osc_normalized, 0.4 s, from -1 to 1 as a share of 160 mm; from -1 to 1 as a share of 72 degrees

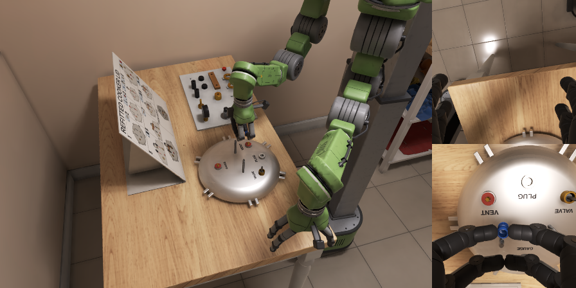R 418 117 907, 0 -1 -100, -11 99 -1, 9, tips 18 -13 131, 18 12 131, -18 8 129, -18 -8 129. L 356 552 938, 0 -1 -100, 100 -8 0, 126, tips 18 74 147, 18 -74 147, -18 -74 147, -18 74 147. Base. Camera 613 937 1730, -8 -69 -72, -99 15 -3

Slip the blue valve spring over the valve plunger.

[-0.160, 0.578, -0.148, 0.000, 0.000, 0.000, 1.00, 0.000, 0.000, 0.000, 0.000, 0.006, 0.003, 0.000, 0.008, 0.010, 0.000, -0.007, 0.002, 0.000, 0.000, 0.000, 0.000, 0.000, 0.000, -1.00, 0.000, 0.000, 0.000, 0.000, 0.000, 0.000, 0.000, 0.000, 0.000, 0.000, 0.000, 0.000, 0.000, 0.000, 0.000]
